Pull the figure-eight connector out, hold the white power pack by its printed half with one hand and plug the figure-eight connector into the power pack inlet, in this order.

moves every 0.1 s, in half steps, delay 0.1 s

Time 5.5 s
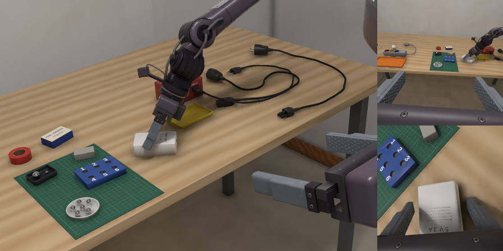C529 R464665527450584478502526597084e555578586 L522580368438527574577504564110e622514354

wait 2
R501500502500500500460
R501500502500500500460
R501498502500500500460
hold
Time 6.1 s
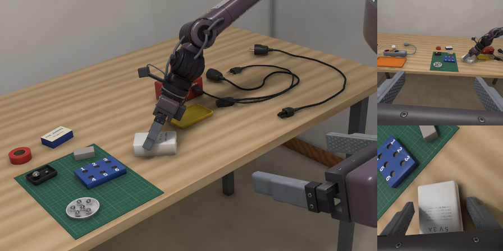C529 R464666527450584478502526597080e555578586 L522580368438527574577504564110e622514354

R503498500501500502460
R503500500500500500490
R501500502500500500490
R501500502500500500490e511522495
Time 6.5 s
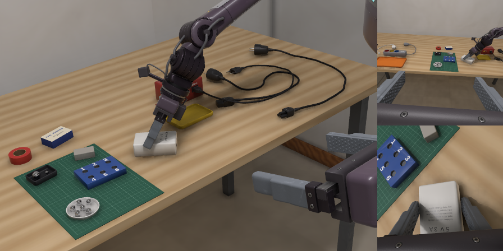C529 R464665527450584479502526597066e555578586 L522580368438527574577504564110e622514354

Re520538491
R503500500e520538491
R501500502498500501500e519536489
Re520538486
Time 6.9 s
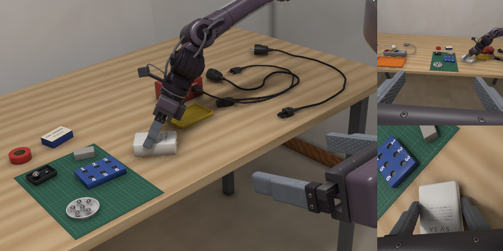C529 R464665527450584479502525597066e558584584 L522580368438527574577504564110e622514354

Re520538483
Re521540481
Re521540478
Re520540476
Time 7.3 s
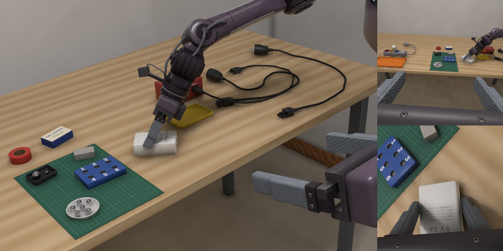C529 R464665527450584479502526597066e563592581 L522580368438527574577504564110e622514354

Re519540472
Re521542468
Re519542465
Re518542460
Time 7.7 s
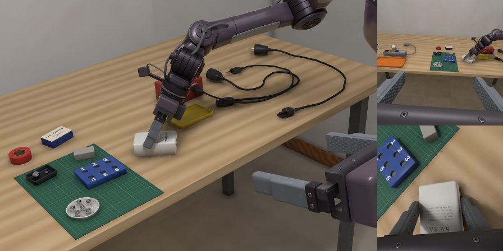C529 R464665528450584479502526597066e568601576 L522580368438527574577504564110e622514354

R504500495498502501500e518536460
R510500483498510501500e519526472
R516500474498520501500
R519500472500528500500
